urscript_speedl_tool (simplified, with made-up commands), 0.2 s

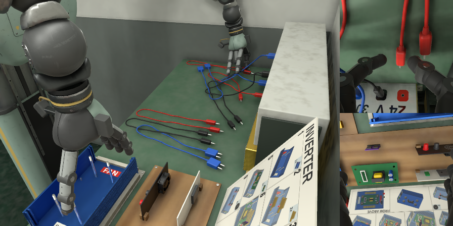R -158 352 338, 0 100 0, 42 0 91, 126, tips 0 -75 145, 23 74 147, 0 74 147, -23 74 147. L 289 535 1097, 23 94 -26, 62 6 78, 26, tips 0 24 145, 23 -100 132, 0 -20 146, -23 -103 129. Base. Camera 567, -4 57 82, 100 7 0

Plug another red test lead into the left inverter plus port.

right: speedl(in_tool([0.000, 0.000, 0.000, 0.00, 0.00, 0.00]), a=5)
right: rq_move(0)
right: set_thumb([0.000, 0.000, 0.000])
right: set_index([0.000, 0.000, 0.000])
right: set_middle([0.000, 0.000, 0.000])
right: set_ring([0.000, 0.000, 0.000])
left: speedl(in_tool([0.014, -0.005, 0.040, 0.00, 0.00, 0.00]), a=5)
left: rq_move(212)
left: set_thumb([0.000, 0.005, 0.002])
left: set_index([0.000, -0.005, -0.005])
left: set_middle([0.000, -0.013, 0.006])
left: set_ring([0.000, -0.001, 0.003])
set_base([0.000, 0.000, 0.00])
